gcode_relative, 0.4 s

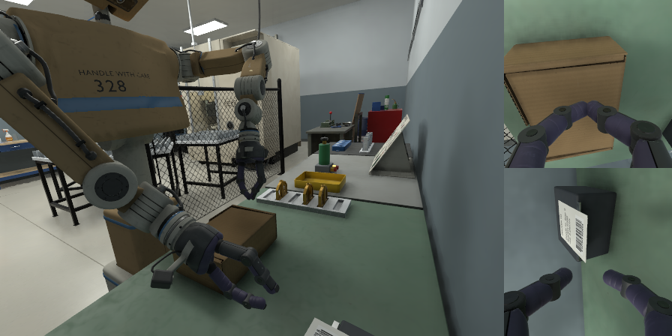R 593 -172 110, 86 12 -49, -50 6 -87, 30, tips 0 -24 146, 0 23 147. L 410 90 140, 14 -31 -94, 99 -1 15, 0, tips 0 5 146, 0 -6 146. Base. Camera 744 -403 377, -53 81 -26, 85 53 -8

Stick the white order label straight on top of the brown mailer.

T1 G91 G1 X-0.5 Y0.3 Z0.3 A0.0 B0.0 C0.0 S29.9
T2 G91 G1 X-0.5 Y0.3 Z0.2
M100 (base) 28.1 -0.5 0.0
